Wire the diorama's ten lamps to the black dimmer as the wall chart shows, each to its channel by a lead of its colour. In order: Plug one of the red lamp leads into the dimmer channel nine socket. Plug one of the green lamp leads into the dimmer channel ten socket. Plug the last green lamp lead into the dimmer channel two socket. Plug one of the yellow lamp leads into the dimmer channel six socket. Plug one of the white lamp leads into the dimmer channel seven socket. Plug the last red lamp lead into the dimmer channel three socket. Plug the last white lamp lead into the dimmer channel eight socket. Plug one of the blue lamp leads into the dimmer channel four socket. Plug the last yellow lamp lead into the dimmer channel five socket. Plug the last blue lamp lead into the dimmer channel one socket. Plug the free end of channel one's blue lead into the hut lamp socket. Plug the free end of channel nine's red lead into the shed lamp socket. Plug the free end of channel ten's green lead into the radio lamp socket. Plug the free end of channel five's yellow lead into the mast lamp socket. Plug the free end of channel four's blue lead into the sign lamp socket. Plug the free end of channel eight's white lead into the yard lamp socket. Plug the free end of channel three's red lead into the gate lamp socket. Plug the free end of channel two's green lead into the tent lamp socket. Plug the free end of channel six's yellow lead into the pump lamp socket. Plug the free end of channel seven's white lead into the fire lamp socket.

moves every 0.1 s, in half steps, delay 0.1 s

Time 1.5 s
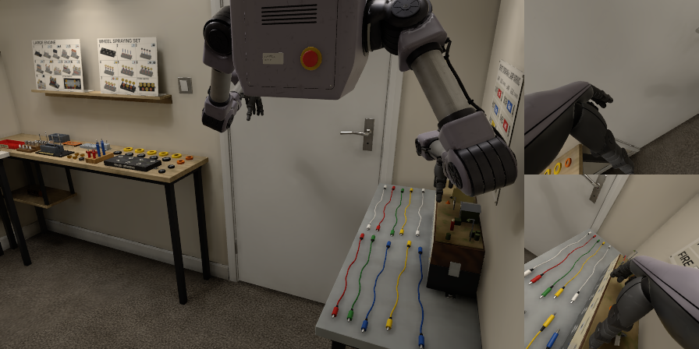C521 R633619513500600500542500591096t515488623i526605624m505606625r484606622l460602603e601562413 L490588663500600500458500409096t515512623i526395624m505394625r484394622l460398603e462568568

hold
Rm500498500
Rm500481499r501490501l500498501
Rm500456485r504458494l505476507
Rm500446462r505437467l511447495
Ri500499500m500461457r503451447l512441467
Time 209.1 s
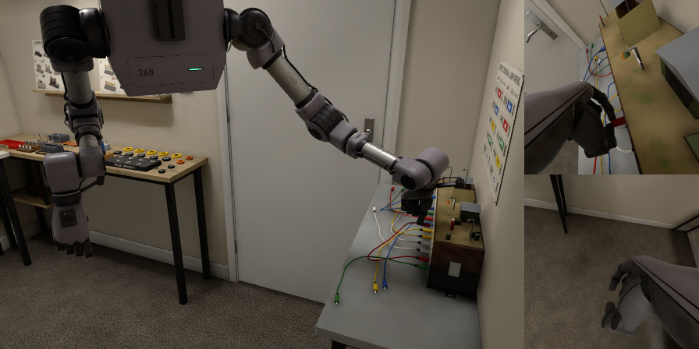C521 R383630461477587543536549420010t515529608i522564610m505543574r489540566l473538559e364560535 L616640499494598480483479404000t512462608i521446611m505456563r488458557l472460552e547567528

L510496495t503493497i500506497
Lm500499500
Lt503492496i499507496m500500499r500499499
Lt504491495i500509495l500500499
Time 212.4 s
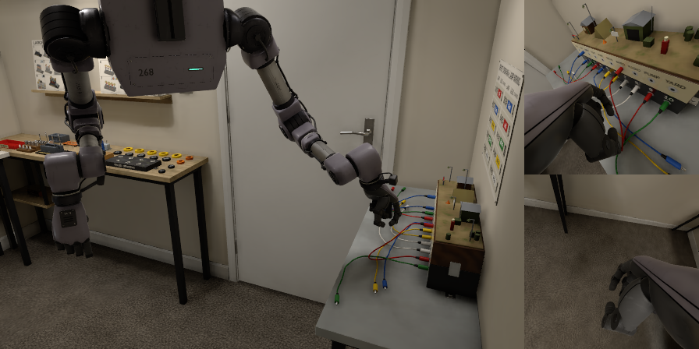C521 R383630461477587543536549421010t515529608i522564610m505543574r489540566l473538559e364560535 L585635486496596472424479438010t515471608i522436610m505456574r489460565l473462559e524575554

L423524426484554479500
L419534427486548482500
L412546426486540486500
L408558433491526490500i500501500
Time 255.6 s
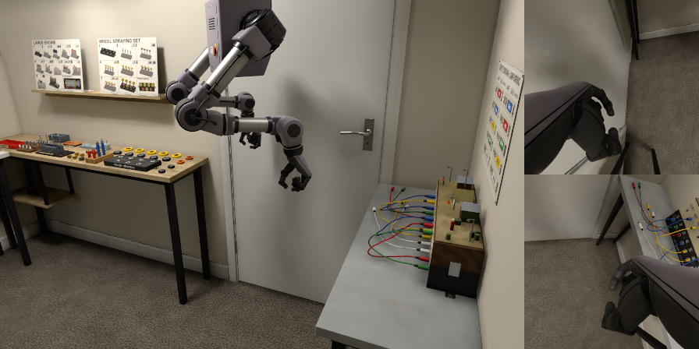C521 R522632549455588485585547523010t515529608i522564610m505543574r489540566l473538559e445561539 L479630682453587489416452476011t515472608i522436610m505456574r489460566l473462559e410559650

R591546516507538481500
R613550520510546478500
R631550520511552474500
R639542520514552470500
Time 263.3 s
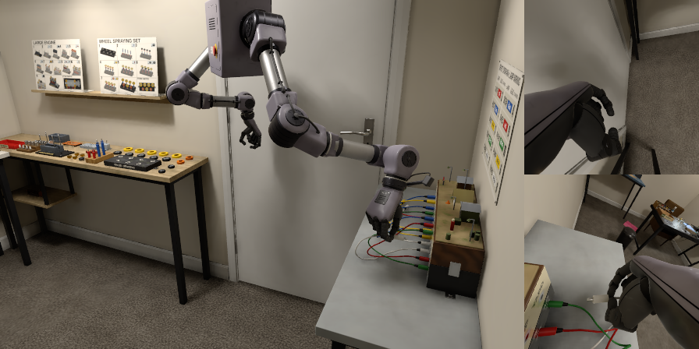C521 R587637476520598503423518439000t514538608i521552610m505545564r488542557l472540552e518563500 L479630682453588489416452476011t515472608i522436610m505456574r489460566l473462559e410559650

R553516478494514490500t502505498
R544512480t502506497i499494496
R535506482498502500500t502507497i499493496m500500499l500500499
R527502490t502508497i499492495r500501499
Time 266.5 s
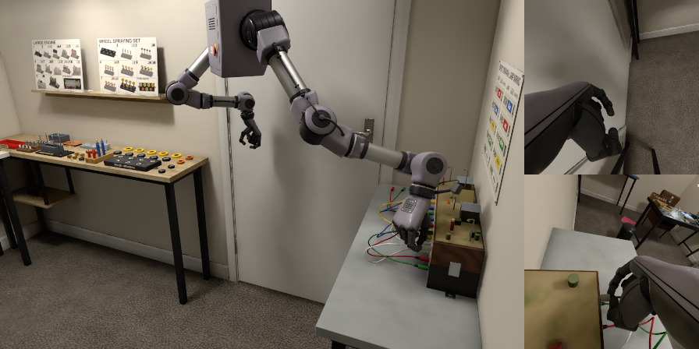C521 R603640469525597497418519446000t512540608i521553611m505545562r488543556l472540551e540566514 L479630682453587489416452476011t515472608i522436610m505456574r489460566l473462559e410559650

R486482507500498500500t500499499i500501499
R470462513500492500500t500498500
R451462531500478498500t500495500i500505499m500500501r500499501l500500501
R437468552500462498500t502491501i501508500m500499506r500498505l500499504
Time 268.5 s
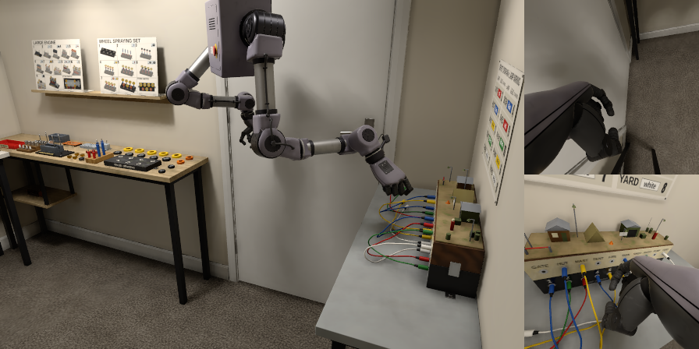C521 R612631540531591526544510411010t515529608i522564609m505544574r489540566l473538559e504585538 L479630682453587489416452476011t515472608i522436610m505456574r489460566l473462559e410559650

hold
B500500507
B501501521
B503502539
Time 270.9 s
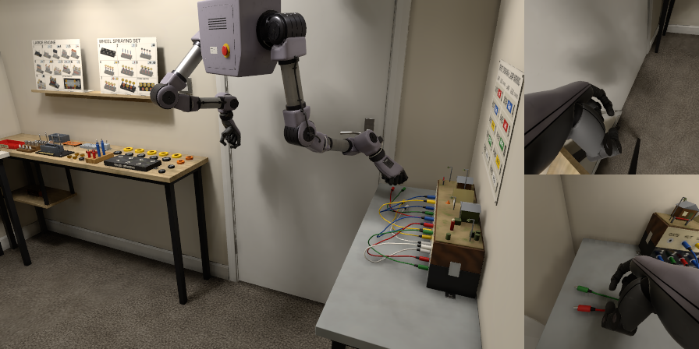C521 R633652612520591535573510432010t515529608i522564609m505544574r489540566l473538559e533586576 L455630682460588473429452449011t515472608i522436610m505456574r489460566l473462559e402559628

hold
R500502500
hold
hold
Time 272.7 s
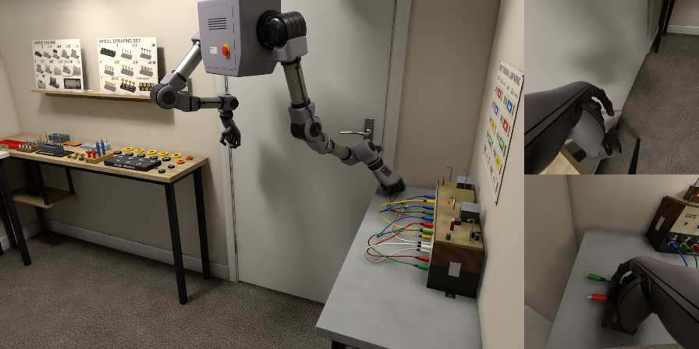C521 R634665618522591534569510428010t515529608i522564609m505544574r489540566l473538559e540584586 L455630682460588473429452449011t515472608i522436610m505456574r489460566l473462559e402559628

R500506500
hold
Rt500499500
R498504499t500501500i500499501
R498506499t500504501i500496501
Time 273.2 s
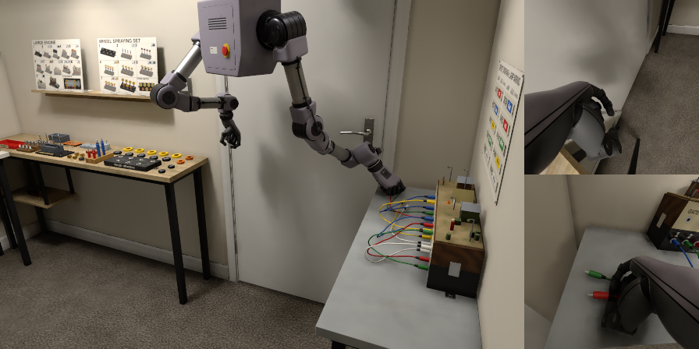C521 R635665618522591534569510428009t516529608i522564609m505544574r489540566l473538559e541584587 L455630682460588473429452449011t515472608i522436610m505456574r489460566l473462559e401559628

R497508501
Rt500504500i500496500
Ri500496500
Ri500496500
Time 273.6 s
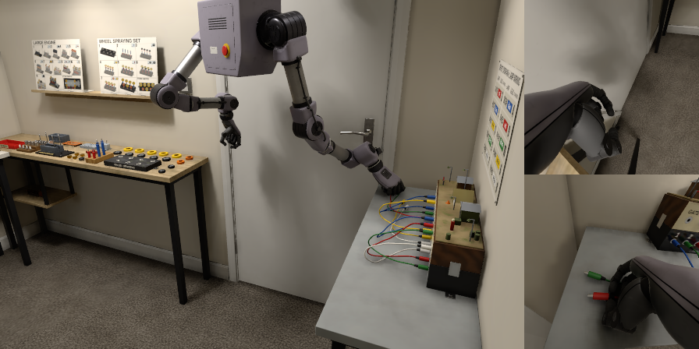C521 R635665618523591534569509428003t516533608i522560609m505544574r489540566l473538559e541584587 L456630682460588473429452449011t515472608i522436610m505456574r489460566l473462559e401559628

R496508499t499502501i499496501
Rt499503501i499496501
Ri499496501
Rt500503500i500495500
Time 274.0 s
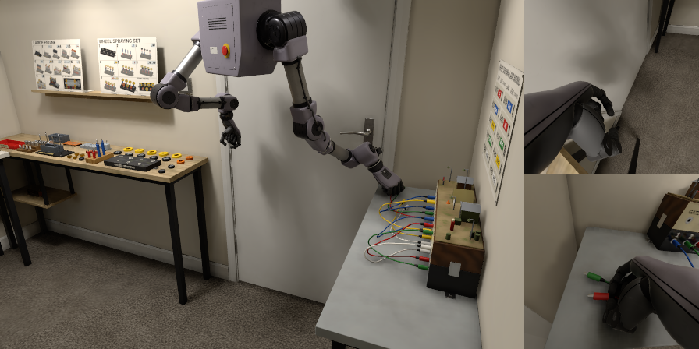C521 R635665618523591534569509428000t516535608i522556610m505544574r489540566l473538559e541584587 L456630682460588473429452449011t515472608i522436610m505456574r489460566l473462559e401559628

Rt500500499i500499499
Rt500504498i499495497m500500498r500500499l500500499
Rt501508497i500492496m500500497r500500497l500500497
Rt501509497i499491496m500500497
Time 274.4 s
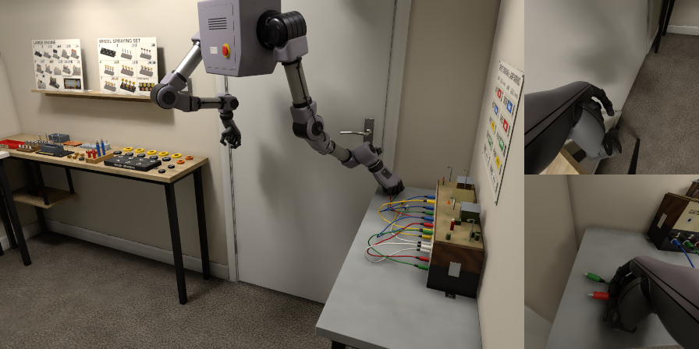C521 R635665618523591534569510429000t516536607i521554609m505544573r489540565l473538559e541584587 L456630682460588473429452449011t515472608i522436610m505456574r489460566l473462559e401559628

Rm500500497r500500497l500500498
Rm500500497r500500497l500500498
R494504498t501507497m500500497l500500498
R492484494m500500497r500500497l500500498
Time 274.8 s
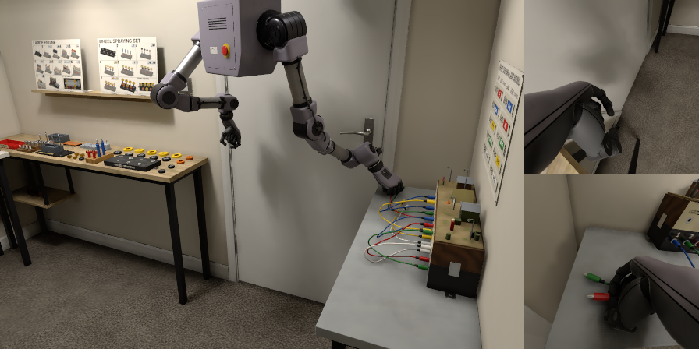C521 R635665618523591534569509428000t515538607i521553609m505544570r489540562l473538556e541584587 L456630682460588473429452449011t515472608i522436610m505456574r489460566l473462559e401559628

R490458486
R488422475500504500500t502506498m500500497r500501497l500501498
R483400467501510503500t502507497i499492495m500500497l500501498
R472410477503528509500t502508497m500500497r500501498l500501498
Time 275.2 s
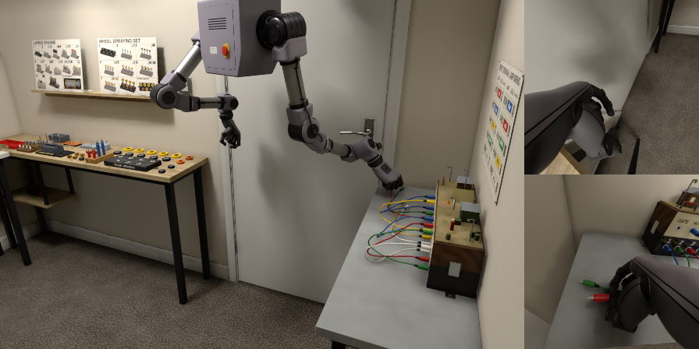C521 R633653614523591534568510427000t514538607i521552609m505544566r488541558l473539553e533586580 L455630682460587473429452449011t515472608i522436610m505456574r489460566l473462559e401559628

R466430494503546517500m500501498r500501499
R465454513504554519500r500501499l500501499
R469472518502554518500
R476484518502544516500
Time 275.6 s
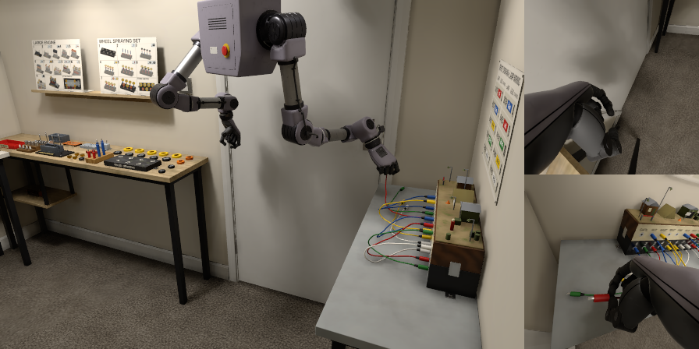C521 R627641613523593530544518412000t514538607i521552609m505545563r488542556l472539551e531586584 L455630682460587473429452449011t515472608i522436610m505456574r489460566l473462559e401559628

R484490513501530513500
R491494506500518507500t502506498i499492496r500501500
Ri499493496
Rt502503500i500496498
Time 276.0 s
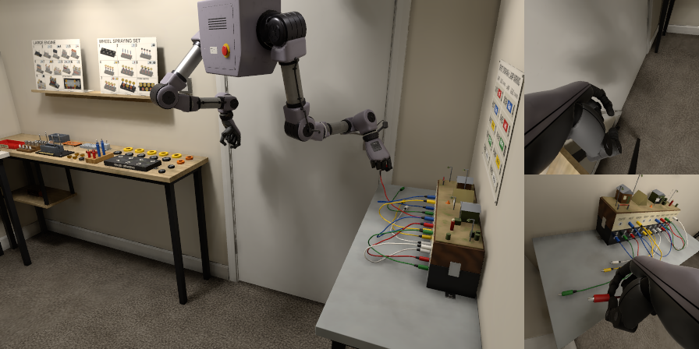C521 R623638615522594525519521404000t514538607i521552610m505545563r488543556l472540551e534585590 L455630682460588473429452449011t515472608i522436610m505456574r489460566l473462559e402559628

Rt502504499
Rm500500501r500499501 B500500499
Ri500495497l500500501 B502498490
B505494475
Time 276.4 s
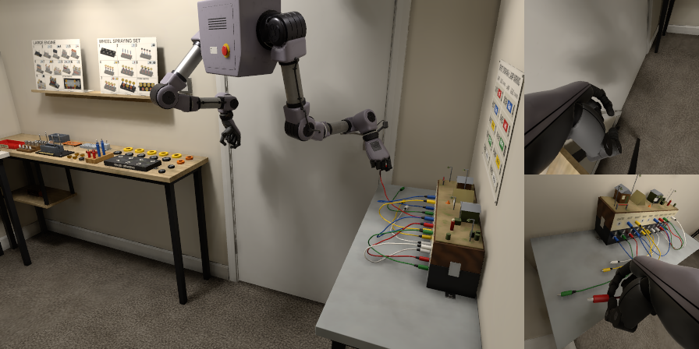C521 R623638615522594525519521404000t514538608i521552610m505545563r488543556l472540551e534585590 L455630682460588473429452449011t515472608i522436610m505456574r489460566l473462559e401559628

B507489458
B509486445
B511484437
B512483432
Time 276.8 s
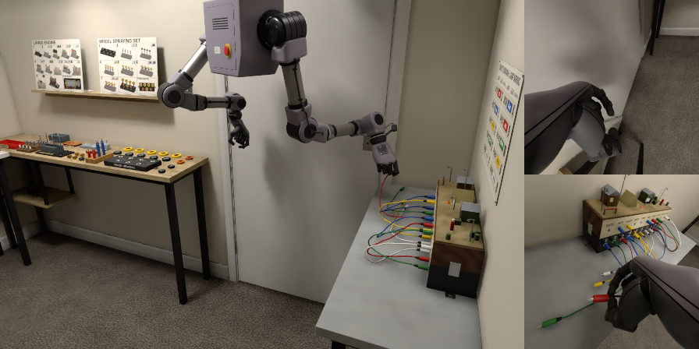C521 R627638594525594522506521402000t514538608i521552610m505545564r488542557l472540552e536585580 L470630683456587479423452459011t515472608i522436610m505456574r489460566l473462559e412559638

B511484436
B510487445
B508490457
B505493473
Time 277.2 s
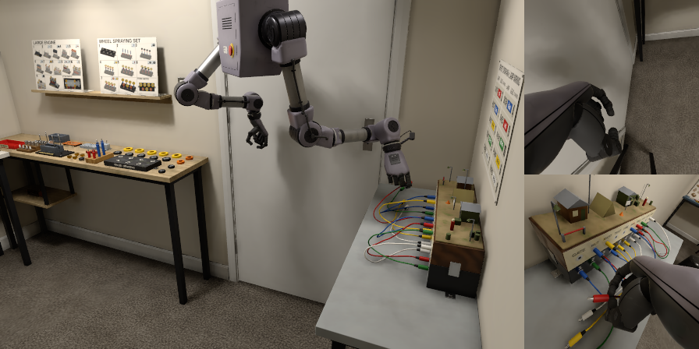C521 R629638567528594518490521403000t514538608i521552610m505545564r488542557l472540552e537585570 L489630681453587486417451472011t515472608i522436610m505456574r489460566l473462559e422559645

hold
hold
hold
hold
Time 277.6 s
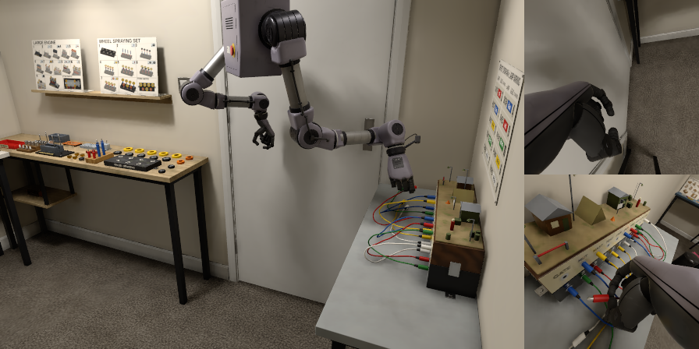C521 R628638559529594516485521403000t514538608i521552610m505545564r488542557l472540552e537585567 L494630680453587489416452476011t515472608i522436610m505456574r489460566l473462559e425559647

hold
hold
R497496505501510502500
R493492513502522507500
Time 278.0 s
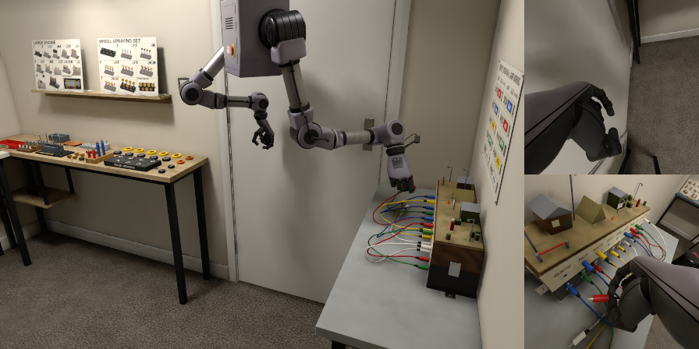C521 R628638560529594516485521403000t514538608i521552610m505545564r488542557l472540552e537585567 L494630680453587489416452476011t515472608i522436610m505456574r489460566l473462559e425559647

R488488522506534510500
R483486527507542512500
R483486529509548515500
R487488526509550515500t502506497i500494496
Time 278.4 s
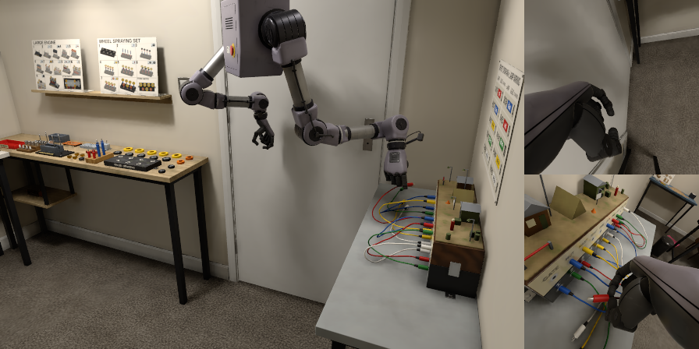C521 R625635565525596513454523414000t514538608i521552610m505545564r488542557l472540552e544582572 L494630680453588489416452476011t515472608i522436610m505456574r489460566l473462559e425559647

R498496518507548512500i499493496m500500499r500501499l500500499
R508506508506546510500t502507496i499492495
R517514498504536507500t502508496
R521516491501526502500t503509496i500491494
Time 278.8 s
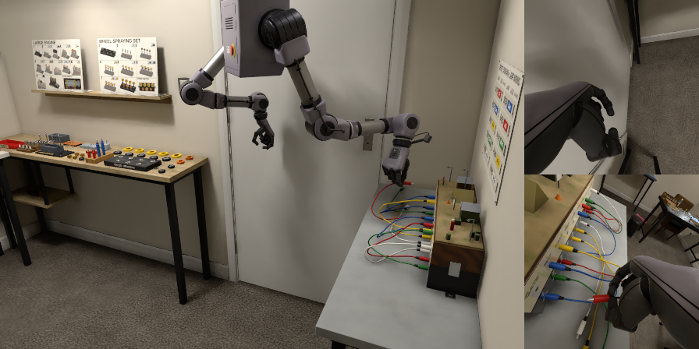C521 R626636567522597509427523435000t514538608i521552610m505545563r488543556l472540551e554578572 L494630680453588489416452476011t515472608i522436610m505456574r489460566l473462559e425559647

R514510493500514500500
Rt503508497i500492495
Rt502505498i499495497
R500500500t502504498
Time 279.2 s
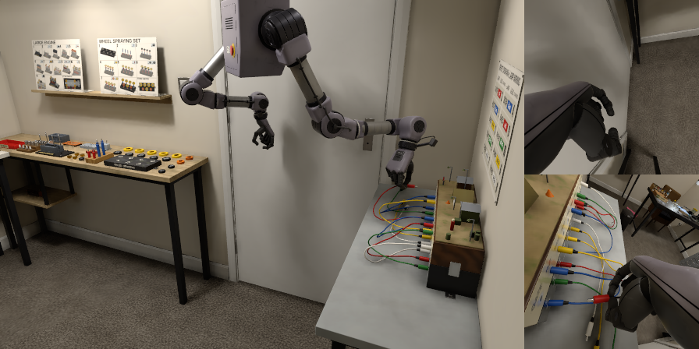C521 R628637566523597507423522440000t514538608i521552610m505545563r488543556l472540551e556577572 L494630680453588489416452476011t515472608i522436610m505456574r489460566l473462559e425559647

Rm500500501
Rr500499501l500500501
R501500502
hold
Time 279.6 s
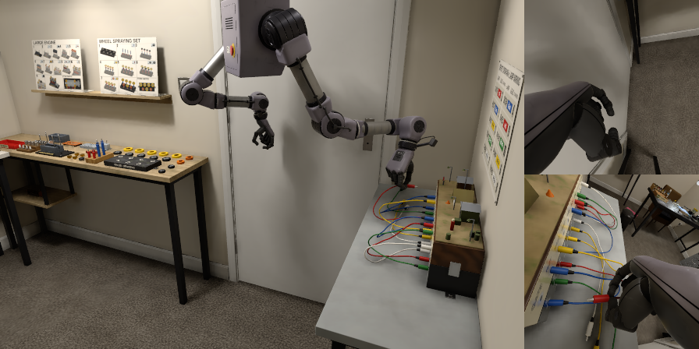C521 R628637566523597507423522440000t514538608i521552610m505545564r488542557l472540552e557577572 L494630680453587489416452476011t515472608i522436610m505456574r489460566l473462559e425559647

R501500502
hold
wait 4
R521506491498514500500
R544512482494526499500
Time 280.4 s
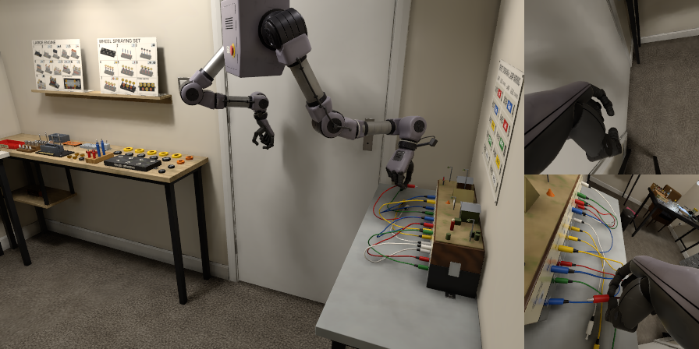C521 R628637567523597508423523440000t514538608i521552610m505545564r488542557l472540552e557577572 L494630680453588489416452476011t515472608i522436610m505456574r489460566l473462559e425559647

R555512477496522499500
R546512481t502506498
R533506483t502507497i499493496m500500499r500501499l500500499
R523500489t503508497i500492495
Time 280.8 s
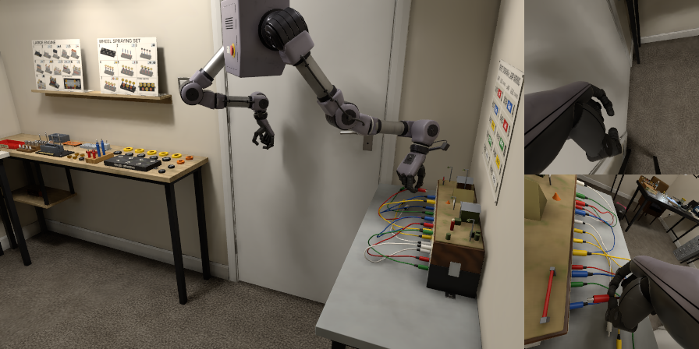C521 R638640562523597502416521450000t514538608i521552610m505545564r488542557l472540552e572568571 L494630680453588489416452476011t515472608i522436610m505456574r489460566l473462559e425559647

R516500492t502506497i499493495
R512500495t502504498i499495497
R511500497
R509500496m500500501r500499501l500500501
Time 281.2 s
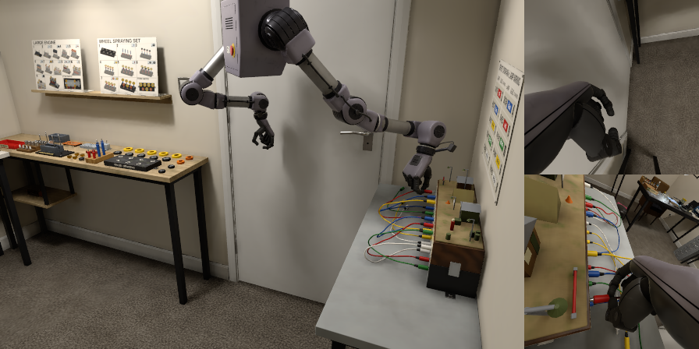C521 R642640560524597502416521450000t514538608i521552610m505545563r488543556l472540551e575566570 L494630680453588489416452476011t515472608i522436610m505456574r489460566l473462559e425559647

R509498496
R511496497
Rt503506498i500494496
Ri499493495m500500499r500501499l500500499
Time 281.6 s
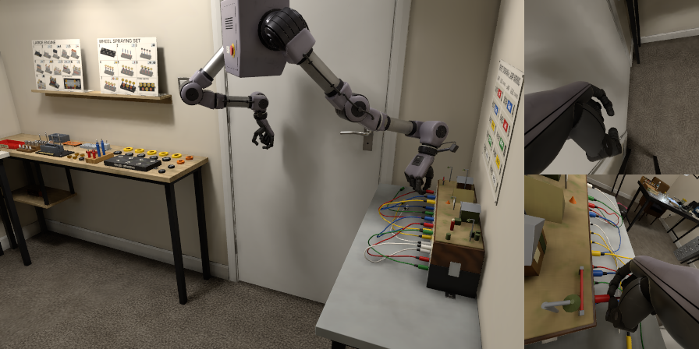C521 R643640560523597502416521450000t513538608i521552610m505545564r488542557l472540552e577564571 L494630680453587489416452476011t515472608i522436610m505456574r489460566l473462559e425559647

Rt503507497i499492495
Rt503508496i499491494
R507496498t503509496i499490494
R511496497
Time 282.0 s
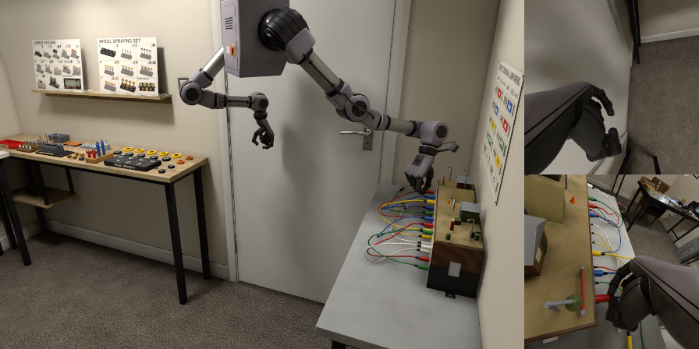C521 R643640560523597502416521450000t513539608i521553610m505545563r488543556l472540551e577563571 L494630680453587489416452476011t515472608i522436610m505456574r489460566l473462559e425559647

R516496496
R518494494i499489493
R518494492
R518492492
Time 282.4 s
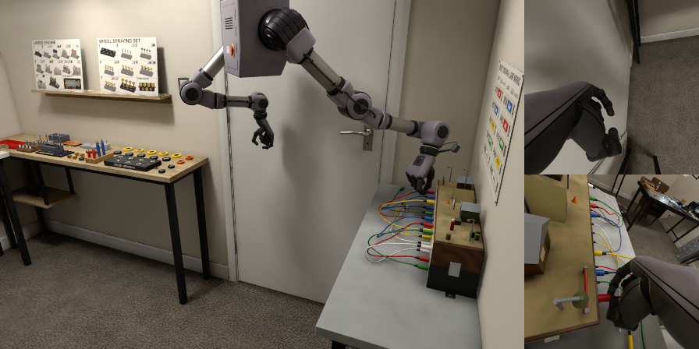C521 R644641560523597502416521450000t513540608i521553611m505545563r488543556l472540551e579562571 L494630680453587489416452476011t515472608i522436610m505456574r489460566l473462559e425559647

R520490493
R520490493
R521488491
R521486491
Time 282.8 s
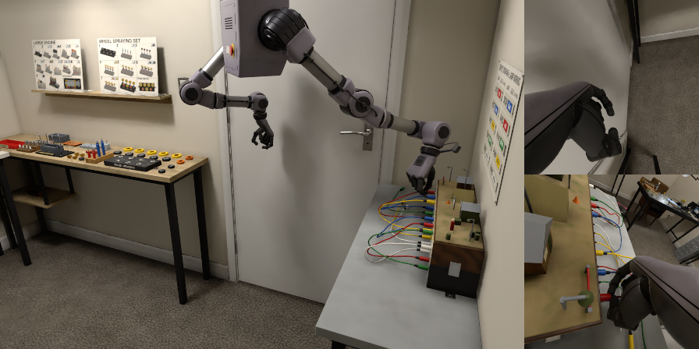C521 R644641560523597502416521450000t512541607i521554611m505545563r488543556l472540551e580560571 L493630680453587489416451476011t515472608i522436610m505456574r489460566l473462559e425559647

R520486493
hold
hold
R504496499
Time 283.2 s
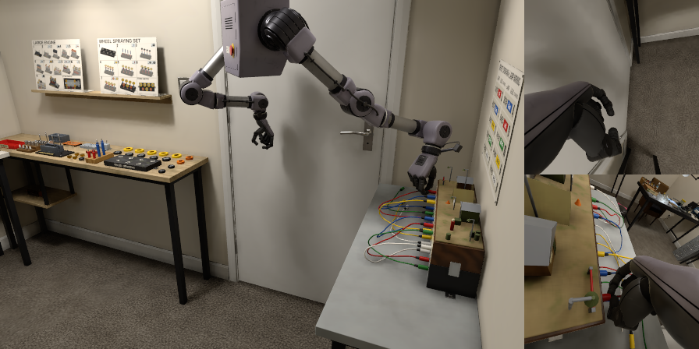C521 R645640559523597502416521450000t512541607i521554611m505545563r488543556l472540551e581559571 L494630680453587489416451476011t515472608i522436610m505456574r489460566l473462559e425559647

R498500501500500500500t504502498i499493495m500500502r500499502l500500502
R496502501t503494501i500503498m500499507r500497506l500498505
R497498503t503489501i501510499m500500508r500499507l501498506
R490480506500498500500t502489501i501511500m500500506r500499506l500499505
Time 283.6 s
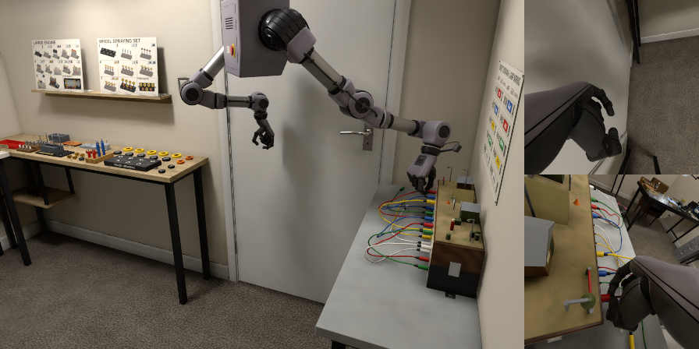C521 R644640559523597502416521450000t514538608i522555609m505544568r489541560l473538555e579561571 L494630680453588489416452476011t515472608i522436610m505456574r489460566l473462559e425559647

R475464510500494500500t501491501m500500505r500499505l500500504
R444464517500480500500t500497500
R422470516498464500500
R425482486493454494500t500501500
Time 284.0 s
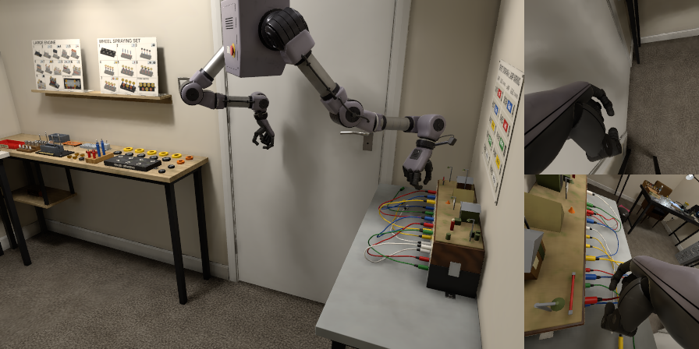C521 R639634562523597504420522444011t516528609i522564610m505544574r489540566l473538559e568570570 L494630680453588489416452476011t515472608i522436610m505456574r489460566l473462559e425559647

R442492451488448489500i500499500
R459498424487446486500
R466500411485446486500
R470500404485446486500
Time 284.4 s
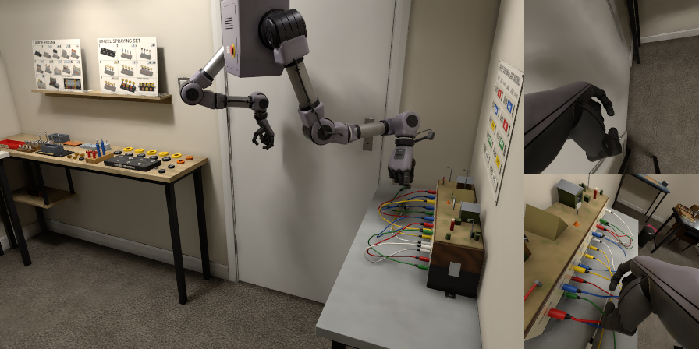C521 R626631551529595507451521415010t516529609i522564610m505544574r489540566l473538560e541584561 L494630680453587489416452476011t515472608i522436610m505456574r489460566l473462559e425559648

R472502406485446484500
R473500411485448484500
R472500415487450484500
R480500431491460487500
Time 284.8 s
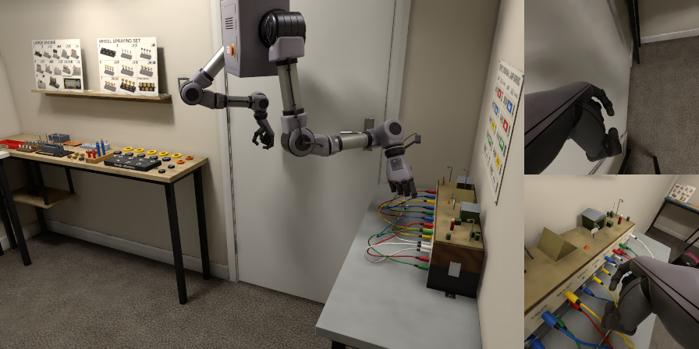C521 R620631534535593510485515402010t516529609i522564610m505544574r489540566l473538560e526586545 L494630680453587488416452476011t515472608i522436610m505456574r489460566l473462559e425559648

R485500451494470492500
R494500476495484495500
hold
R500502500
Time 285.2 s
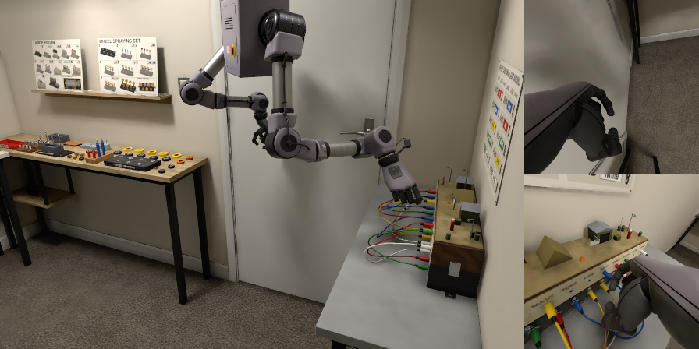C521 R617631523538591513509510401010t516529609i522564610m505544574r489540566l473538560e515583530 L494630680453587488416452476011t515472608i522436610m505456574r489460566l473462559e425559648

hold
hold
hold
B500500503
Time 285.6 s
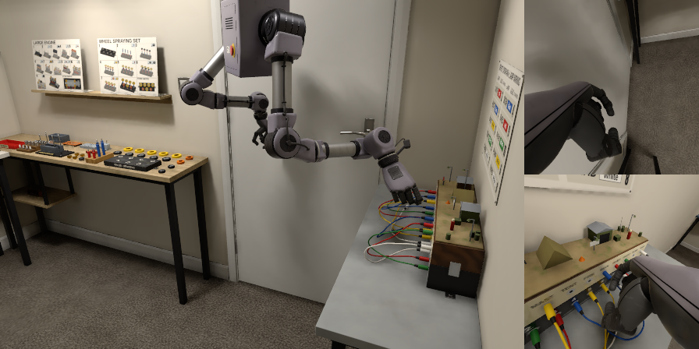C521 R617632522539591513509510401010t516529609i522564610m505544574r489540566l473538560e515583530 L494630680453588489416452476011t515472608i522436610m505456574r489460566l473462559e425559647

B500500513
B500500527
B500500542
B500500554
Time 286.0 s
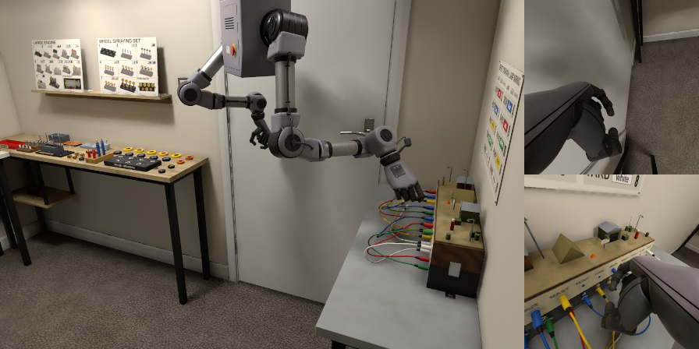C521 R623632532538591515516510402010t516529609i522564610m505544574r489540566l473538560e521583531 L489630680454588485418452470011t515472608i522436610m505456574r489460566l473462559e422559642

B500500564
B500501570
B500501573
B500500572
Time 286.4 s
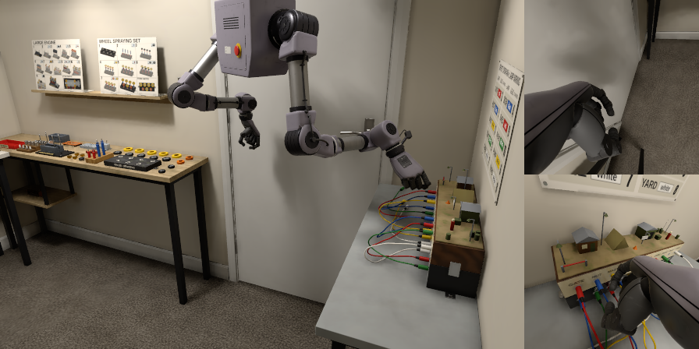C521 R635632560534591522536510407010t516529609i522564610m505544574r489540566l473538560e535583539 L474630678458588476425452454011t515472608i522436610m505456574r489460566l473462559e416559627

B500500568
B500500561
B500500550
B500500536
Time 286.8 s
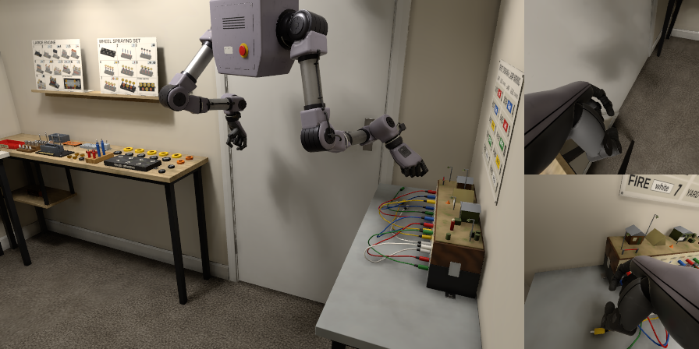C521 R642632587529591528552510415010t516529609i522564610m505544574r489540566l473538560e547583548 L461630673463588469435452441011t515472608i522436610m505456574r489460566l473462559e414559613

B500500523
hold
hold
hold
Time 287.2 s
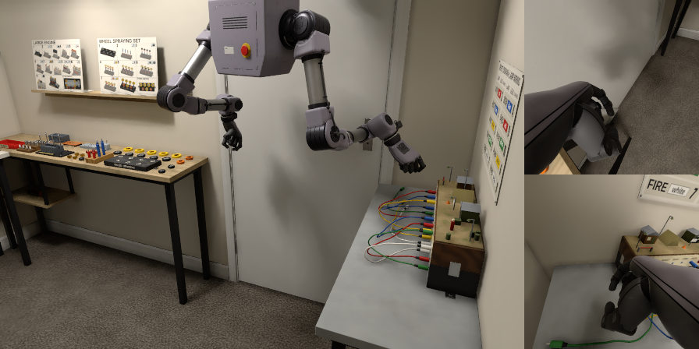C521 R642632593528591529555510417010t516529609i522564610m505544574r489540566l473538560e549583550 L459630671464588467437452439011t515472608i522436610m505456574r489460566l473462559e414559610

hold
hold
R498524520
R498552544
R496578570
